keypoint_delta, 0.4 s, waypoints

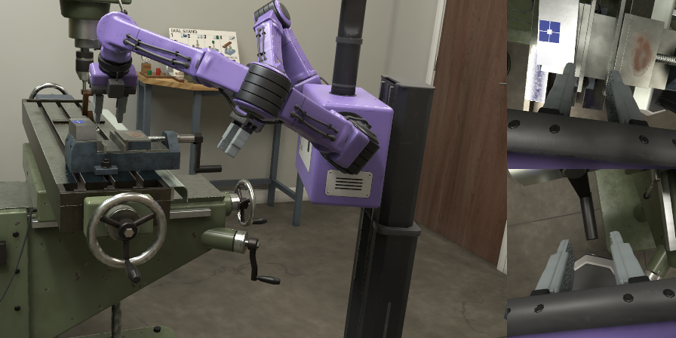R -35 380 1546, -47 86 -20, -40 0 92, 45. L -302 283 1375, -17 91 38, 91 0 40, 39. Base. Camera 1364, 2 27 96, 100 -8 0

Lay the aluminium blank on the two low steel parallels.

R500500500500500500500500500 L451492511514499514469498481 B500500500
